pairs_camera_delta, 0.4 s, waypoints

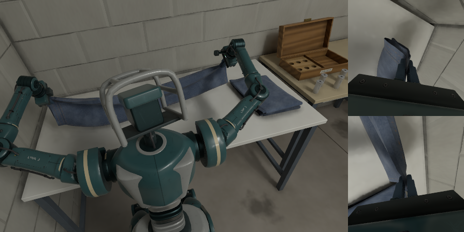R 292 -306 1274, -13 24 96, -29 -94 20, 8. L -627 -78 1086, -10 28 96, -29 -93 24, 7. Base. Camera 1673, -7 -74 -67

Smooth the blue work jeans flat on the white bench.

R: position x=+12 y=+41 z=-6 rotation rx=+0.3 ry=+0.5 rz=-0.2 grip=-3 | L: position x=+9 y=+40 z=-15 rotation rx=-0.4 ry=-0.4 rz=-0.5 grip=-2 | base forward=+0 left=+0 turn_left=+0.0
